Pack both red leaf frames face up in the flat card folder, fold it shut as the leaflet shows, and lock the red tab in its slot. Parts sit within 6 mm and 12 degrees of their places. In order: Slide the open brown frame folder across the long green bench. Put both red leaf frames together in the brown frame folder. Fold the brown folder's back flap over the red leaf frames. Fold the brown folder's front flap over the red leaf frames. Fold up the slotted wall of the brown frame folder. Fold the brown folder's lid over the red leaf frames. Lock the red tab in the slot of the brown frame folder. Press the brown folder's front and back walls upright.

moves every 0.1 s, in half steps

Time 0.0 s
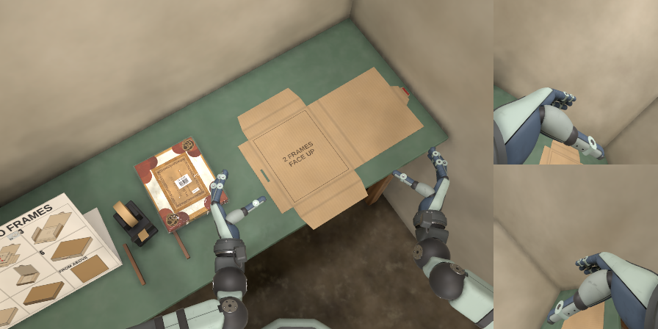C569 R575743339448508585585503552081t513490603i518589604m503590605r489590602e625737242 L483735323559501581581500441081t513510603i518411604m503411605r489410602e425721239

R499498498 L499498498
Lm500501500
Li498500500m500516499r500509501
Li496500500m500537488r500536496
Li496500500m501548468r502554473
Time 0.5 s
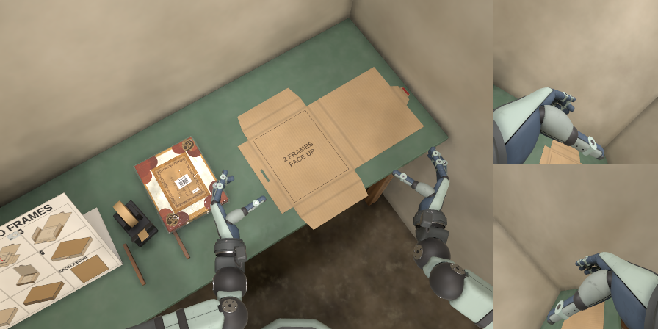C569 R575743339448508585585503552081t513490603i518589604m503590605r489590602e625737242 L483735323559501581581500441074t513510603i515411604m503437600r489433602e425721239

Li497500500m502537463r502545457
Lm502517472r502522461
Lm501504487
Lm500501494r500501493
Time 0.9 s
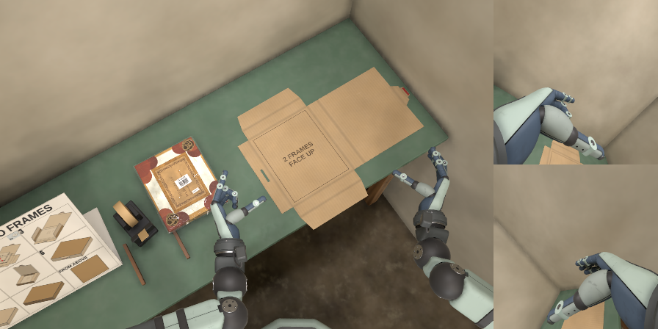C569 R575743339448508585585503552081t513490603i518589604m503590605r489590602e625737242 L483735323559501581581500441061t513510603i513411604m505463566r491467559e425721239

Lm500500496r500500496
Rm500499500 Lr500499497
Ri498500500m500484499r500491501
Ri496500500m500463488r500464495
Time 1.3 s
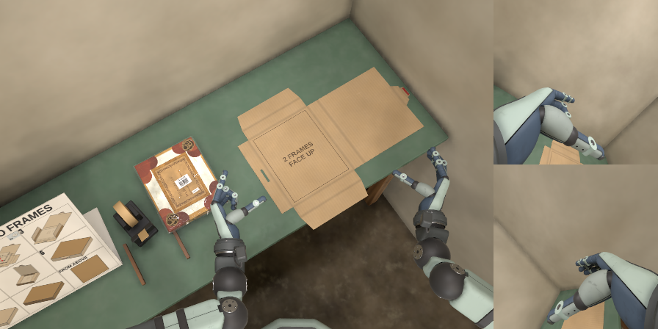C569 R575743339448508585585503552081t513490603i517589604m503581605r489585603e625737242 L483735323559501581581500441061t513511603i513411604m505463563r491466556e425721239

Ri496500500m501452468r502446473
Ri497500500m502463463r502456456
Rm502483472r502479460
hold
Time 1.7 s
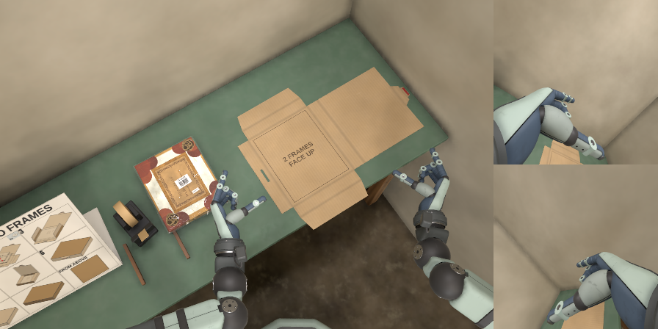C569 R575743339448508585585503552061t513490603i513589604m505537568r491534560e625737242 L483735323559501581581500441061t513511603i513411604m505463563r491466556e425721239

Rm500499494
Rm500500496r500500497
R499496496 L499496496
R499484496e501486502 L499486496e501486502
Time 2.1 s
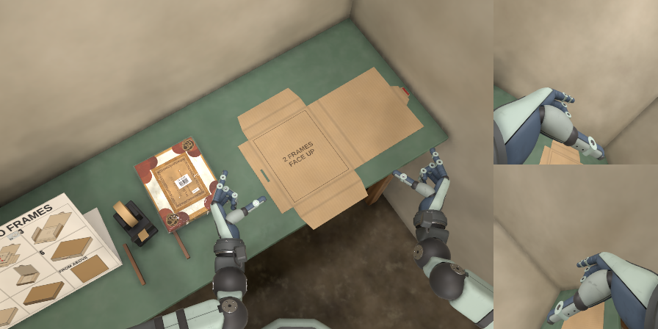C569 R575743339448508585585503552061t513489603i513589604m505537563r491534556e625737242 L483735323559501581581500441061t513511603i513411604m505463563r491466556e425721239

R499470498e501470502 L499472498e501470502
R499458498e499460502 L499458498e501460502
R499450498e498456501 L499450498e498460501
R499446498e498454499 L499446496e498460499
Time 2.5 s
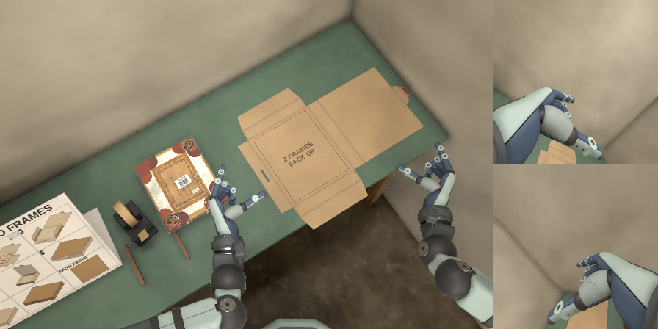C569 R575733339448508585585503552061t513489603i513589604m505537563r491534556e625729241 L483725323559501581581500441061t513511603i513411604m505463563r491466556e425713239

R497452497e498456501 L499452496e500460500
R499458496e499460502 L499458498e501460502
R499460498e501460502 L499460498e501460502
R499460498e501460502 L499460498e501460502
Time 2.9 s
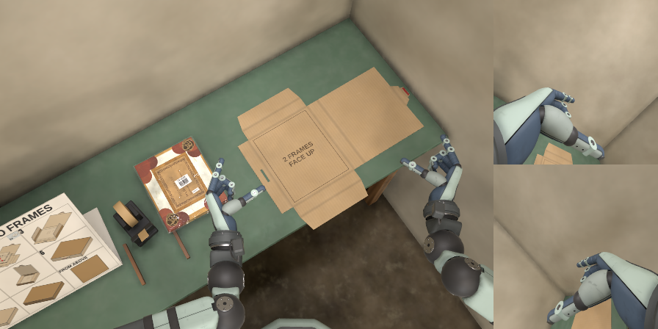C569 R575725339448508585585503552061t513489603i513589604m505537563r491534556e625720241 L483717323559501581581500441061t513511603i513411604m505463563r491466556e424704239

R499460498e501460502 L499460498e501460502
R499460498e501460502 L497460497e501460502
R499456498e501458502 L499458496e501458502
R499456496e499458502 L499456498e501458502
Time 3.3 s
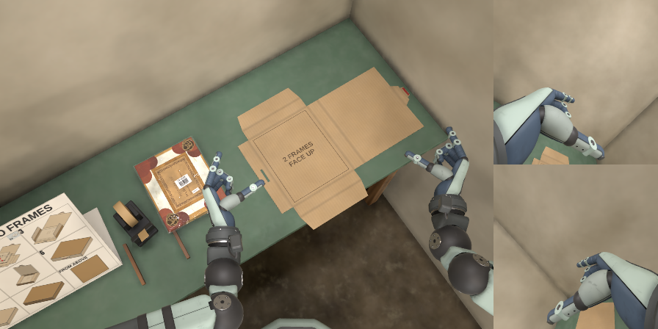C569 R575715339448508585585503552061t513489603i513589604m505537563r491534556e625711241 L483707323559501581581500441061t513511603i513411604m505463563r491466556e424695239

R499458496e499458502 L499458498e501460502
R499466498e501462502 L499466498e501460504
R499476498e501468504 L499476496e502466506
Le502482506
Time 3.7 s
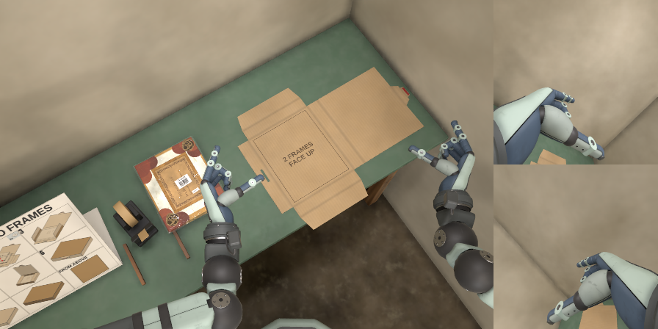C569 R575708339448508585585503552061t513489603i513589604m505537563r491534556e625703241 L483701323559501581581500441061t513511603i513411604m505463563r491466556e425687239

L499498498
hold
hold
hold
B501500501
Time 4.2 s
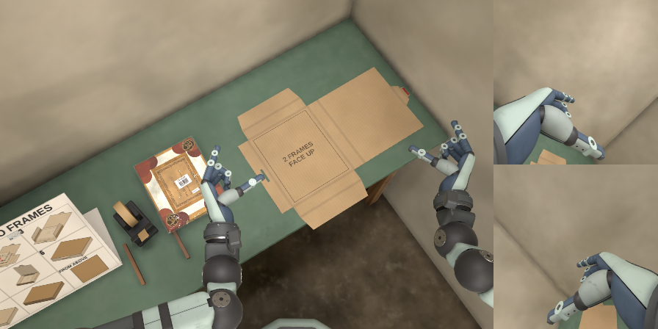C569 R575709339448508585585503552061t513489603i513589604m505537563r491534556e625703242 L483701323559501581581500441061t513511603i513411604m505463563r491466556e425686239

B507500505
B518499511
B530499519
B539499526
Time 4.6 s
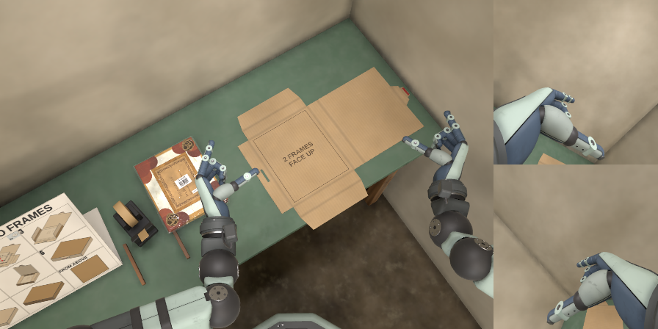C569 R571708346445507583584503555061t513489603i513589604m505537563r491534556e624703252 L479700328556501583583500444061t513511603i513411604m505463563r491466556e424686244

B547499531
B552499533
B553500534
B551500534
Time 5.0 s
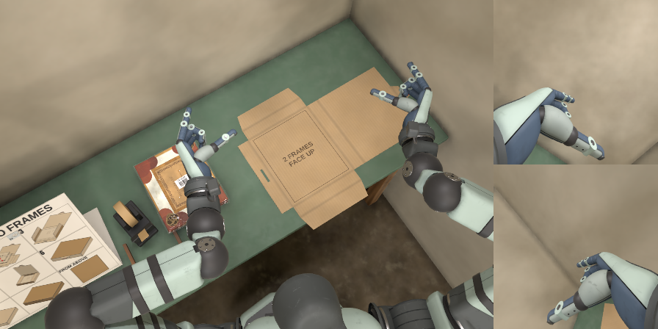C569 R556709374437508578578503563061t513489603i513589604m505537563r491534556e619703284 L467701347548501588588499452061t513511603i513411604m505463563r491466556e420686256

B547499531
B540499526
B531500520
B520500513
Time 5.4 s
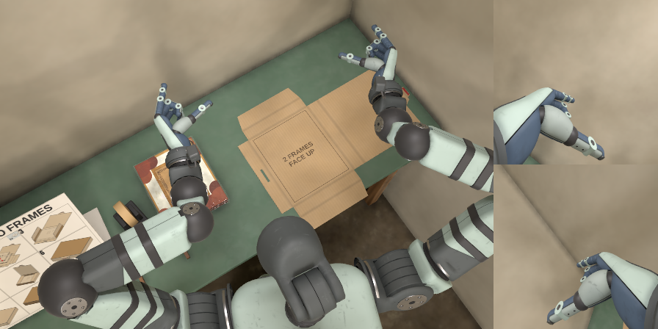C569 R542709395431508572573503569061t513489603i513589604m505537563r491534556e612703310 L456701361541501591591499459061t513511603i513411604m505463563r491466556e416686265

hold
hold
hold
hold
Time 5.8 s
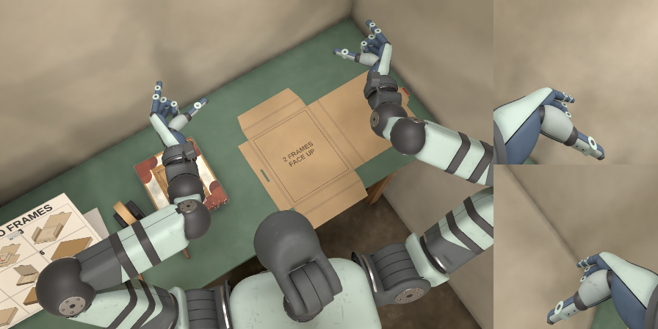C569 R541708396431507572572503569061t513489603i513589604m505537563r491534556e611703312 L454700361540501592592500460061t513511603i513411604m505463563r491466556e416686266

hold
hold
hold
hold
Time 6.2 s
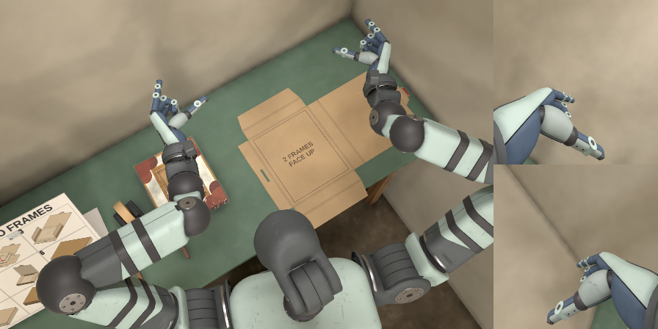C569 R540709397431508572572503569061t513489603i513589604m505537563r491534556e611703313 L454701362540501592592499460061t513511603i513411604m505463563r491466556e416686267

hold
hold
R489536526486496487500t500502500i500499500e493516527 L502534529484498511500t500498500i500501500
R478576552472492475500t500505501i500496501e482518545 L504570559468498520500t500495501i500504501
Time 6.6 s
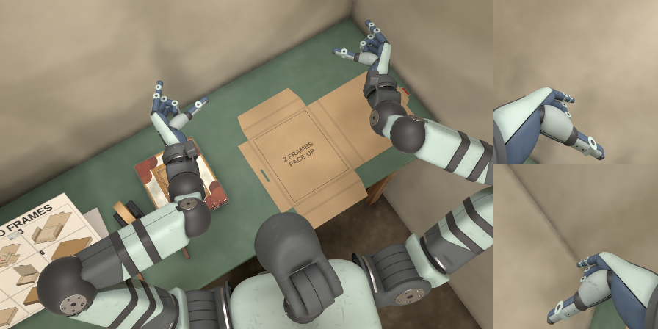C569 R540709396431509571572503570061t513489603i513589604m505537563r491534556e611704315 L455701361540502592592500460061t513511603i513411604m505463563r491466556e417686269

R475596563466488470500t500508501i500492501e475512545 L508588571461500524500t500492501i500508501
R474596555466484470500t500509497i500490496e471506537 L508590564461500524500t500491497i500510496
R475594545471480471500t500511492i500489492e470504534 L511590551463502525500t500489492i500511492
R478594538473476470500t500511488i500490488 L513592544465504524500t500489488i500510488
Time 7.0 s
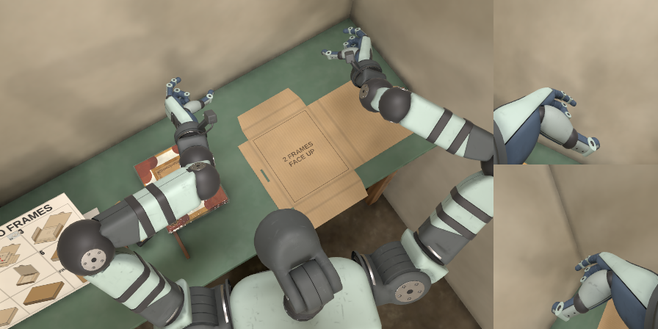C569 R534734411429544555564506577043t513501602i513576601m505537563r491534556e605706324 L457725378535539585591507459043t513499602i513424601m505463563r491466556e422687283

R479598537475474470500t500510489i500492490 L512594540465506523500t500490489i500508490
R479604537475470472500t500506499i500495499m500500499r500500499 L512600540465508523500t500494499i500505499m500500499r500500499
R481606535477466471500t499500498i499501499r501500500 L513602538465510523500t500501498i500499499m500500499r501500500
R484606530481462470500t500501497i500499498 L515602531467512522500t500499497i500501498m499500500
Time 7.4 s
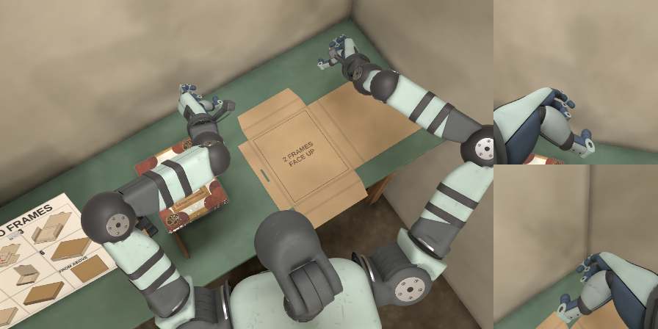C569 R530757418432568529547510588030t513510594i513569595m505537562r492534555e597709332 L460747386531565569587511451030t513490594i513431595m505463562r491466555e429691297

R485606521485458471500t500505498i500495498r500500499 L517602522466514520500t500495498i500505498m500500499r500500499
R487604514488454472500t500499499i500501499m500500501r499500500 L520604517466514520500t499501499i499499499m500500501r499500500e526540561
R491600511490450472500t500501499i500498499 L520604513468516520500t499500500i500502499
R492596509492448473500t500499499i500501499r500500501 L522606510468518520500t500501499i500499499m500500501r500500501
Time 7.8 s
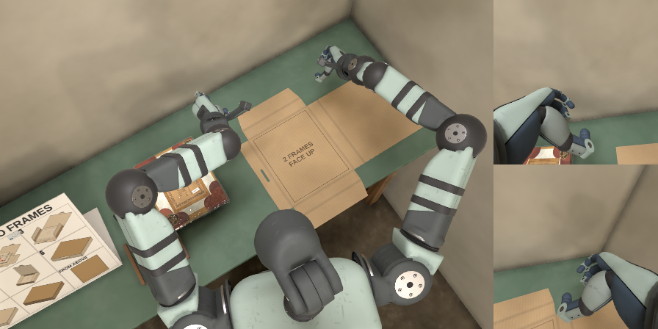C569 R528781422444583499517512598029t513511592i513568592m505537562r491534555e589716341 L464771390525584548579511439029t512490592i513432592m505463562r491466555e435699309

R494592502495446476500 L523606506468520520500
R494586495498446480500i500501500 L525606499470522519500i500499500
R497580490501446481500 L527606494471524517500
R498574486501446483500 L530604489471524515500
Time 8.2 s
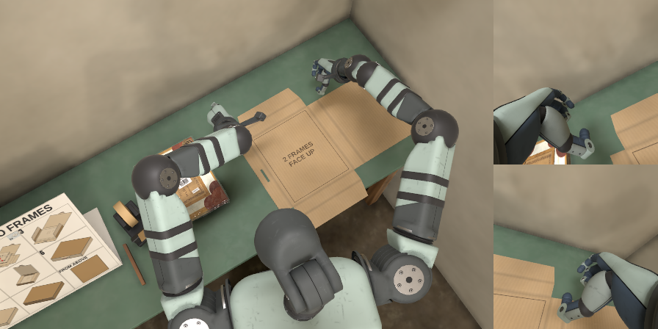C569 R527801421464591478479515597028t513511591i513567591m505537563r492534556e580725348 L470795390518596523566506425028t513489591i513433591m505463563r492466556e444709319

R498570484504444484500 L531604485471526515500
R497562482504448486500 L530596481473524514500
R498536486502468491500 L519558486483516507500
R500510492 L507518494
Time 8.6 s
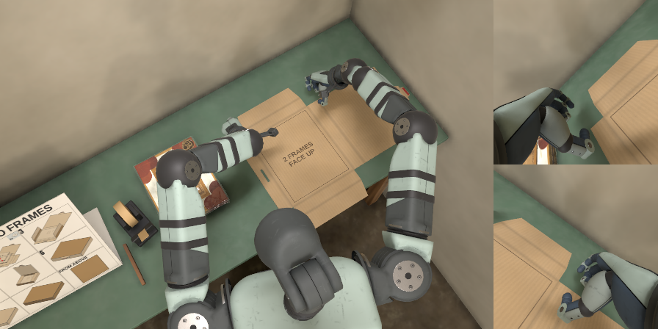C569 R528813418481594470449517585028t513511591i513568591m505537563r492534556e574733351 L475814386511599503553497416028t513489591i513432591m505463563r492466556e451719325

hold
hold
hold
hold
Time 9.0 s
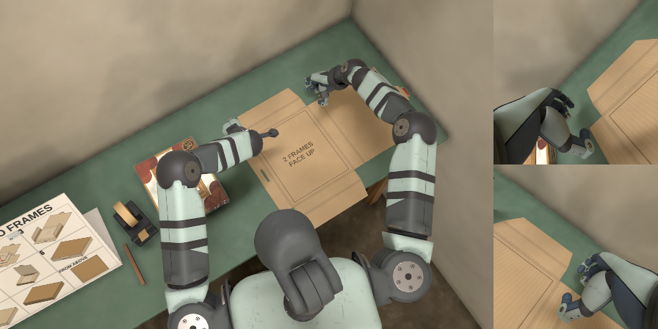C569 R528813418482594470448517584028t513511591i513568591m505537563r492534556e574733351 L476815386511599502552496415028t513489591i513432591m505463563r492466556e451719325

L497498497
hold
hold
R499496496
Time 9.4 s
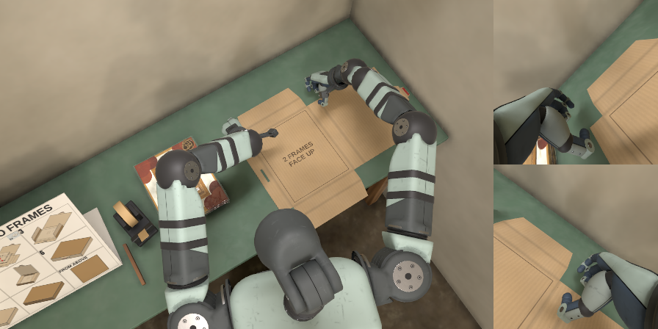C569 R528813418482594470448517584028t513511591i513568591m505537563r492534556e574733351 L475814386511599502553496415028t513489591i513432591m505463563r492466556e451719325

hold
hold
R502542491 L505524494
R502582487 L510550493501500502500
R502572491 L511562495
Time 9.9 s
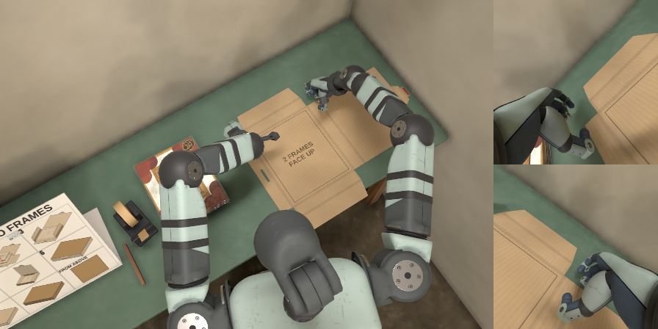C569 R528822417482594469448518584028t513511591i513568591m505537563r492534556e573739352 L476820385511599502553497415028t513489591i513432591m505463563r492466556e452723327

R501534496502500499500 L509558495e508550514
R499510496 L504542493
R497502490 L502526493
R491502476 L512512492
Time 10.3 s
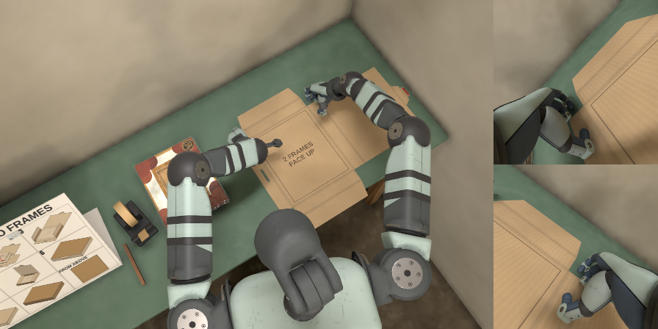C569 R528827417482594471448517584028t513511591i513567591m505537563r492534556e573741352 L478829385510599503553497415028t513489591i513432591m505463563r492466556e454730329

R488502464 L521510488500502500500
R491502461e516488498 L519510478
R494502456i500501501e524490495 L510510462t502504501
R491502434e529480492 L503508439t502505501
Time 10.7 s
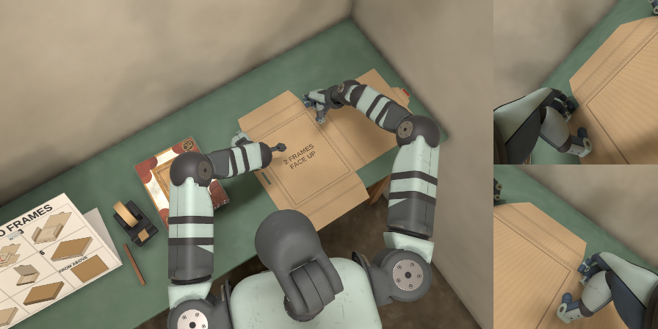C569 R527827411482594471449516584029t513511591i513569591m505537563r492534556e578737351 L480829382510599503552497415025t511486590i513432591m505463563r492466556e455729329

R490502413 L498510420t503505501
R489502405i500498502 L495510410500502500500t503505500
R489502405 L497510409
R491502405 L497510409t503504500
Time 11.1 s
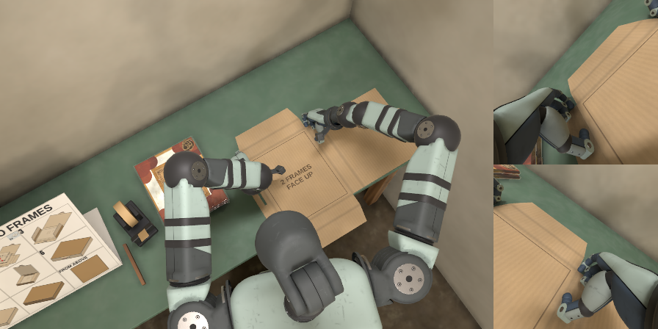C569 R525827392482594471449516585029t513511591i513569592m505537563r492534556e585731348 L479829364510599503551497414029t513489590i513432591m505463563r492466556e453725328

R492502407498500501500i500498501 L498510413
R493502425 L499510430
R493500448i500497500 L496508451
R496484478 L491494476t500497500i500503500m500500499r500500499
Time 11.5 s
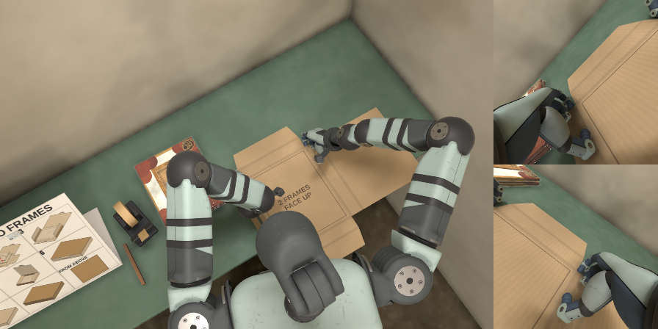C569 R524827378481594472450516585029t513511591i513568592m505537563r492534556e590728345 L479829350511599502551497414031t514490591i513431592m505463563r492466556e455724327

R498470501 L486478494t500492499i501507499m500500497r500500497
R498472509 L488478501t499488498i501509497
Ri500501500 L495488497t499501500i500498500m500500501r500500501
Li499495501
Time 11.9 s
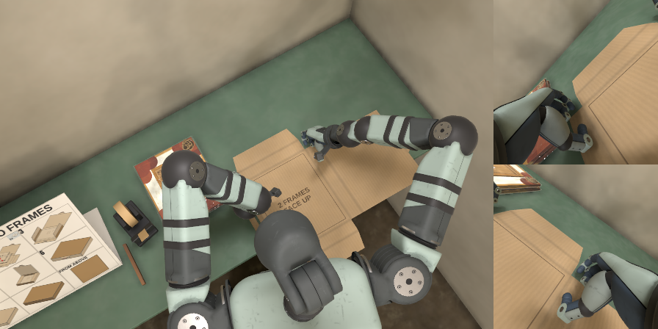C569 R524822378482594471449517585028t513511591i513566592m505537563r492534556e590725344 L476826349510599502551497414019t513482590i514438590m505463560r492466554e453721326

hold
R499496498500502500500t500502500i500498500 L498496499500504500500t500501500i500502500
R494476493500508500500t501506500i501495500 L492476500501514502500t501496500i501505500
R484452488502516501500 L482452503500522506500t501495500e452462478
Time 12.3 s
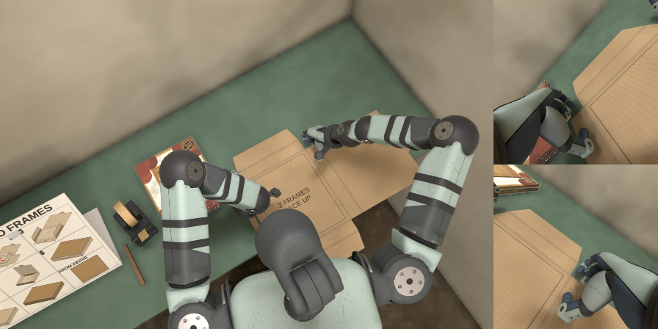C569 R524822378481594471451517585027t513512591i513566592m505537563r492534556e590723343 L476825349510599502549497413027t513488591i513434591m505463562r492466556e451719325

R464438475505520503500i501494500e495466489 L458440506498528507500i501505500
R446436464504522501500e477464494 L432438509498528507500i500504500
R429446456502520501500e450460500 L415446514500528506500t500499500
R421460450502520501500e428460504 L407458518498530507500t500499500
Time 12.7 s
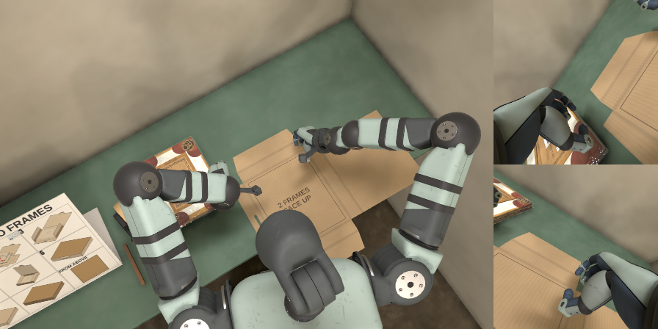C569 R513808372475594477465514593018t514517591i514560592m505537563r492534556e586715342 L463811353504600500528499404019t514483591i514440591m505463562r492466556e429709314

R420472446505520503500t500501500 L404468519498530507500t500497500
R420476446505522503500t500501499i500496498m500500499r500500499 L404472519498530507500t500498499i500503499m500500499r500500499
R418482447503522503500t500500499i500500499 L404476519498530507500t500499500i500500501m501500500r500501500
R418488445503520503500t500500499i500499500 L404480519498530507500t500499500i500499500m501500500
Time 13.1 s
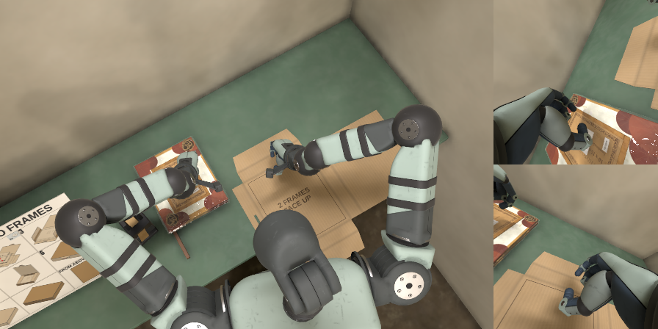C569 R495803361471594484480510598016t514518590i514557591m505537562r492534555e564707342 L442805358499600498507498400016t514481590i514442591m505463562r492466555e406711295

R418492445503520503500t500501501i499502501 L402486520498530507500m500500501
R418492447503522503500t500501501i500501501r500500501 L402488520498530509500m499500500
R418496447503522503500i500501500m500500501e381504461 L402488520500530508500r500499500
R422498447503522503500e387512455 L402488522500530508500
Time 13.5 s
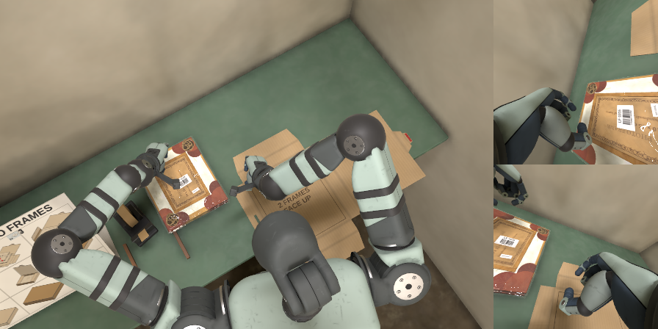C569 R479802351467594491493508599016t514519591i514559592m505537562r492534555e537705335 L422802362494600498487497401016t514480591i514440591m505463563r492467556e396716283

R435500454503522503500e404516457 L402492522498528507500
R450502464502520501500e429522469 L406494521498528507500
R473502479502512501500e463520486 L423496516498528509500
L443496512500528508500
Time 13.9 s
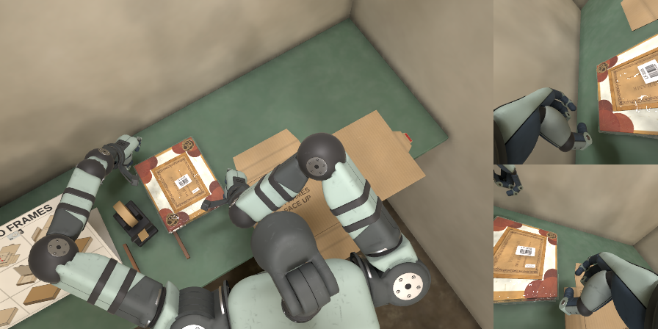C569 R465803343465594498509505599016t514519591i514559592m505537563r492534556e522709329 L399801368488599499464495407016t514480591i514440591m505463562r492466556e395718283

L471496506500518506500
hold
L501498498500500500500
hold
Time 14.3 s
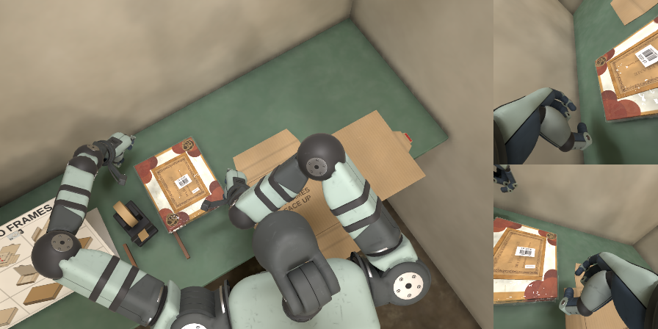C569 R465802343465594498509505599016t514519591i514559592m505537563r492534556e522709329 L395801369486599500457494410016t514480591i514440591m505463562r492466556e395719284

L502498499
hold
hold
R504498499 L506498498
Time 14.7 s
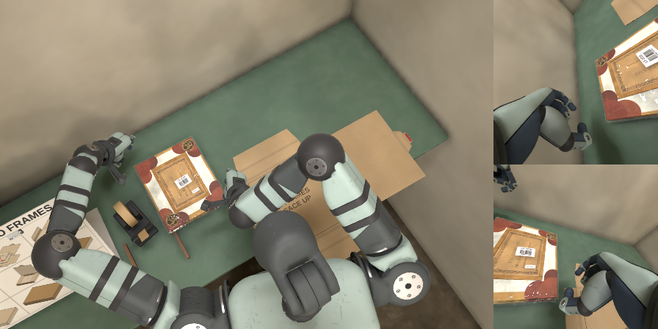C569 R465803343465594498509505599016t514519591i514559592m505537563r492534556e522709329 L395801369486599500457494410016t514480591i514440591m505463562r492466556e395719285

R506498498 L508496498
hold
hold
hold
R500520500e494526514 L501520498
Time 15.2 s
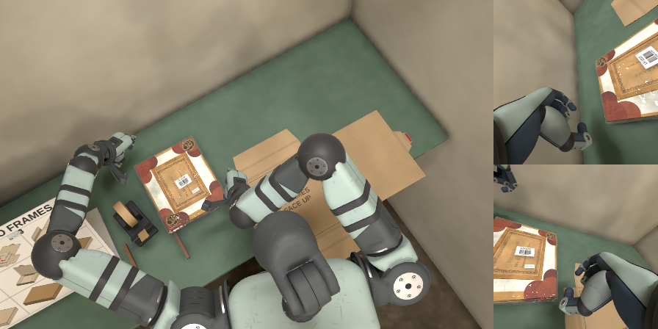C569 R465802343465594498509505599016t514519591i514559592m505537563r492534556e522708329 L396800369486599500457494410016t514480591i514440591m505463562r492466556e395719284

R499542502e489550526 L501540498501498502500
R499552502e487562529 L501550498
R500552500e488562524 L501548498502498501500
R501552498502500501500e486556517 L501546498
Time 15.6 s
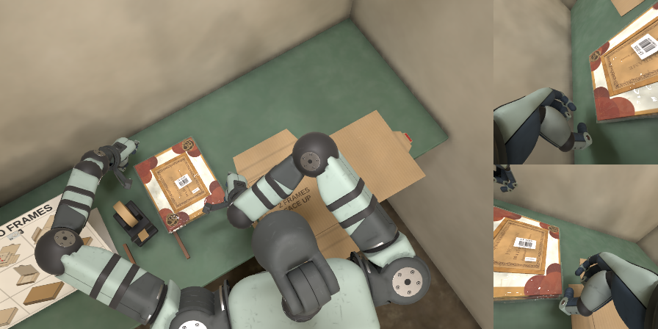C569 R465813343465594498509505599016t514519591i514559592m505537563r492534556e520720334 L395810369485599500458494409016t514480591i514440591m505463562r492466556e394723287

R501546498e489550513 L503542497
R501528498e497532511 L503524497
hold
L502498499
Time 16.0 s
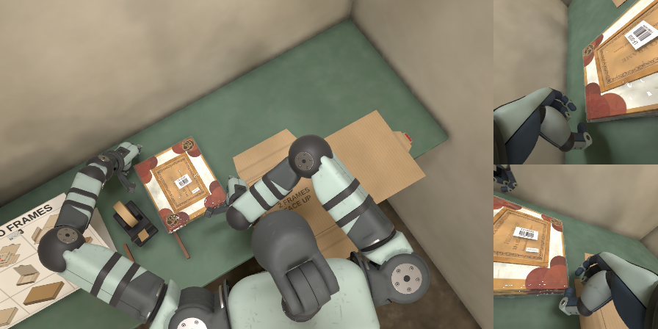C569 R464819343464593499509504600016t514519591i514559592m505537563r492534556e518727336 L396816369485599501458495409016t514480591i514440591m505463562r492466556e394726288

hold
hold
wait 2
L501496498
hold
